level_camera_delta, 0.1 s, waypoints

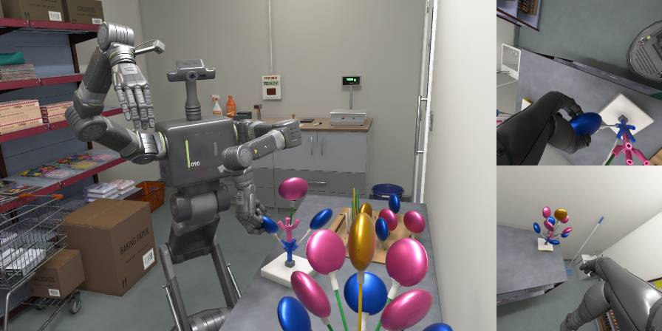R -265 139 935, 0 100 1, 48 1 -88, 96, tips 15 -12 123, 21 106 124, 4 106 125, -13 107 122, -28 104 102. L 15 500 1101, 64 72 27, 49 -65 58, 33, tips 16 -21 125, 22 -69 126, 5 -69 125, -10 -40 66, -22 -39 60. Base. Camera 1547, -2 28 96, 100 6 0

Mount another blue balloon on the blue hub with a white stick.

R499500500500500500500 L479473495499499499512t500507500i500493500m501493499r500500500l500500500 B500500499
